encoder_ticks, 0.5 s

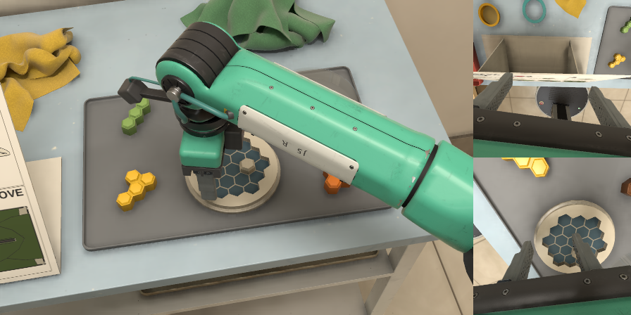R joints 76 35 -77 96 -101 96 -24, 608 -160 57, -1 0 -100, 99 -12 -1, 57. L joints 113 38 -91 86 108 -105 50, 619 218 333, 0 0 -100, 0 -100 0, 110. Torso joints 555. Camera 202 -207 701, 55 2 -83, -1 -100 -3
2909,2449,1171,3140,900,3141,1772,57,3337,2480,1016,3028,3272,857,2620,110,555

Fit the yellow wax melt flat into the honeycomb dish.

2941,2362,1135,3094,910,3130,1278,57,3337,2480,1016,3028,3272,858,2620,110,555
